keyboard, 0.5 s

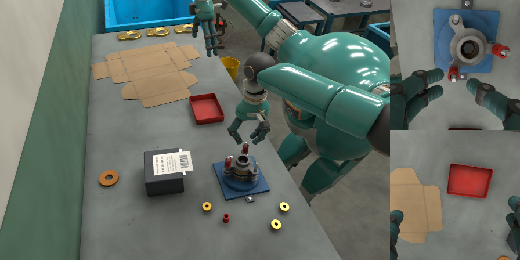R 22 443 889, 0 100 0, 39 0 -92, 126, tips 0 -75 146, 12 74 147, -12 74 147. L 144 580 558, -1 100 -1, -98 -1 -22, 28, tips 0 23 145, 12 -22 146, -12 -22 146. Base. Camera 715, -1 70 72, 100 1 0

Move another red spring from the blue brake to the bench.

L> d1 f30 w2 x7 thumb 0 -4 0 index 0 6 0 middle 0 4 0
